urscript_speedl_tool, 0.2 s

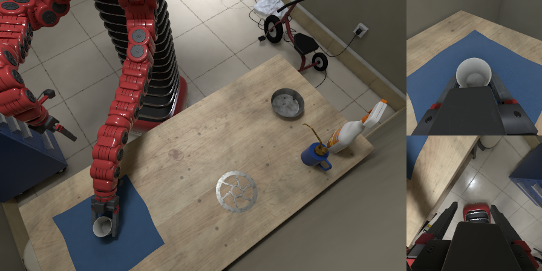R -519 798 331, -1 100 0, -92 -1 38, 80. L -351 895 1, -13 62 -78, -99 0 17, 59. Camera 925, 0 93 37, 100 1 0

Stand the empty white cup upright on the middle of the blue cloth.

speedl(in_tool([0.000, 0.000, 0.000, 0.00, 0.00, 0.00]), a=5) # right
rq_move(0) # right
speedl(in_tool([-0.005, 0.000, 0.003, 0.00, 0.00, 0.00]), a=5) # left
rq_move(97) # left
